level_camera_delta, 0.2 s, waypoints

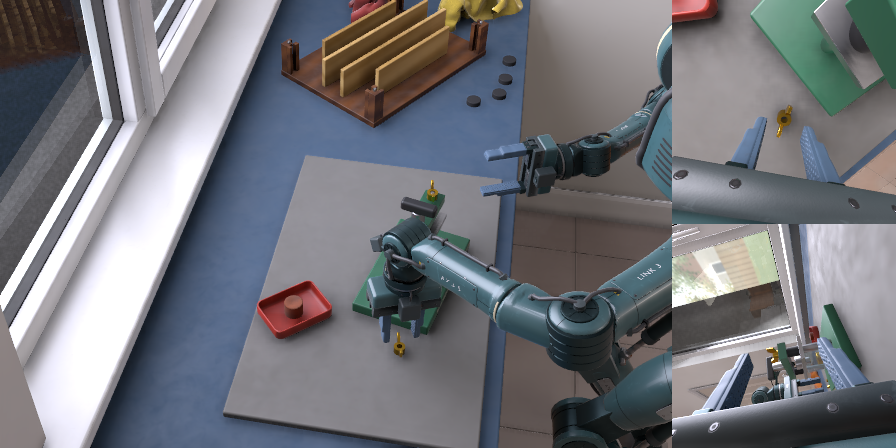R 296 1179 1381, -97 1 -23, 1 100 0, 76. L 117 1239 1047, 0 100 1, 98 0 22, 40. Base. Camera 1305, 1 69 72, 100 -1 0

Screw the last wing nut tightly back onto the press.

L500508500500511500500 B500500500
